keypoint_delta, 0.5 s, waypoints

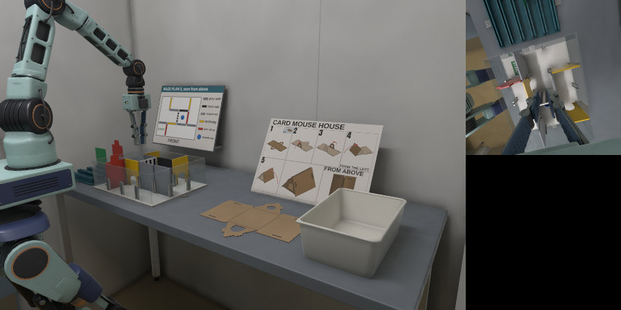R -383 236 1323, 0 100 0, 61 1 79, 19. Base. Camera 427, -1 23 97, 100 2 0

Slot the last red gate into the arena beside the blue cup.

R387500660498501502498500502 B500500500
